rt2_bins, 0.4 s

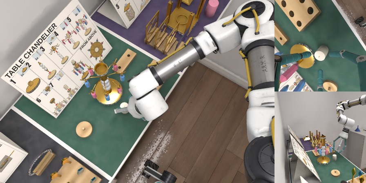R 418 -270 91, 38 -6 -92, -32 93 -19, 54, tips 0 -33 199, 29 17 199, -28 17 199. Base. Camera 227 -51 1078, 19 -28 -94, -84 -54 -1

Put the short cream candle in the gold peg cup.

0 140 127 98 128 128 128 182 128 130 128 126 127 128 130 127 128 128 128 128
